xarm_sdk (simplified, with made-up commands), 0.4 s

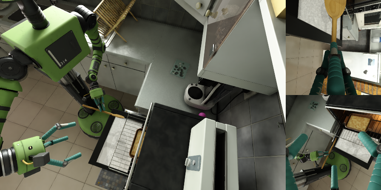R 466 -282 1297, 33 72 -60, 90 -44 -3, 102. L 308 -80 911, 75 -54 -39, 45 -2 89, 14. Camera 687 -237 1767, -21 42 -88, 86 52 4
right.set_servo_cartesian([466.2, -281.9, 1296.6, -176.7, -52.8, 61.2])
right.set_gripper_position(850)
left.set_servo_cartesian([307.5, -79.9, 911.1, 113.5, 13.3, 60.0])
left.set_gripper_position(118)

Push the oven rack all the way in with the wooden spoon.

right.set_servo_cartesian([466.7, -281.7, 1296.6, -176.7, -52.9, 61.2])
left.set_servo_cartesian([312.7, -95.0, 899.5, 112.6, 14.3, 59.3])
left.set_gripper_position(4)
